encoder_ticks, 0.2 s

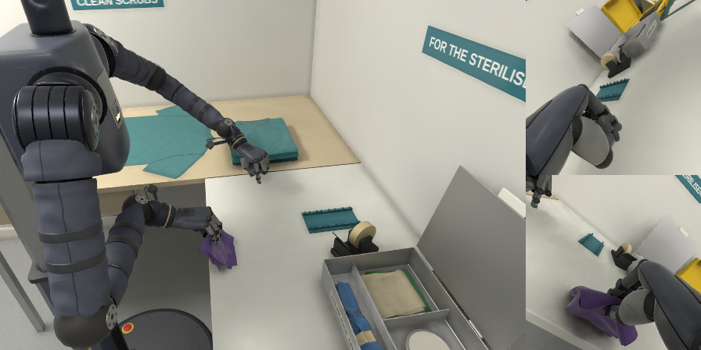R joints -6 29 -73 120 -59 -82 84, 300 -67 933, 41 -4 -91, 91 -8 41, 1, tips 15 35 126, 22 51 126, 4 51 126, -13 47 122, -28 49 109. L joints 39 54 -77 89 -44 17 93, 499 169 918, 19 -32 -93, -49 79 -37, 0, tips 21 -44 80, 17 -48 125, 6 -44 74, -10 -40 66, -22 -39 60. Torso joints 880. Base. Camera 236 -794 1611, 23 80 -56, 96 -28 -1
1978,2374,1216,3414,1377,1118,3008,1,15,35,126,22,51,126,4,51,126,-13,47,122,-28,49,109,2488,2657,1174,3055,1551,2237,3112,0,21,-44,80,17,-48,125,6,-44,74,-10,-40,66,-22,-39,60,880,0,0,2048

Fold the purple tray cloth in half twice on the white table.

1987,2371,1237,3448,1438,1106,2959,0,16,50,122,20,43,123,4,47,124,-13,46,122,-28,49,109,2489,2654,1179,3046,1554,2245,3109,0,21,-44,80,16,-48,125,6,-44,74,-10,-40,66,-22,-39,60,880,0,0,2048
